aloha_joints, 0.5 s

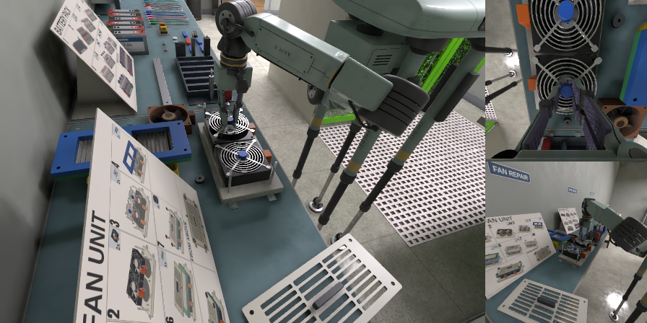R joints -76 111 64 120 59 100 -142, 577 57 103, 0 0 -100, 100 0 0, 22. Torso joints 567. Base. Camera 768 623 513, -29 -65 -70, -94 31 9
[-1.331, 1.937, 1.119, 2.099, 1.022, 1.743, -2.470, 0.18, 0.567, 0.000, 0.000, 0.000]

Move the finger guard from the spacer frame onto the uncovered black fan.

[-1.332, 1.931, 1.128, 2.109, 1.030, 1.735, -2.472, 0.00, 0.567, 0.000, 0.000, 0.000]
